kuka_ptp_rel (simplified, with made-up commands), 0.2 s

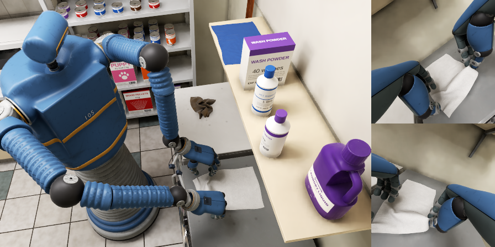R joints 90 8 55 66 95 20 -150, 793 86 927, -9 14 -99, 81 58 1, 0, tips 25 64 198, 37 85 201, 8 76 198, -22 81 194. L joints 117 -10 10 109 62 39 -14, 651 222 920, 2 2 -100, -79 -61 -3, 50, tips 26 -37 198, 37 -113 200, 7 -113 199, -22 -112 193. Torso joints 436. Camera 1086 -393 2253, -42 48 -77, 80 60 -5

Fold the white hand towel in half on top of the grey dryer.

R: PTP_REL {A1 -0.13, A2 0.02, A3 0.00, A4 -0.11, A5 0.17, A6 -0.12, A7 0.28}
L: PTP_REL {A1 -0.92, A2 0.35, A3 1.24, A4 -0.95, A5 2.69, A6 1.51, A7 -0.87}
L: GRIP(51.5)
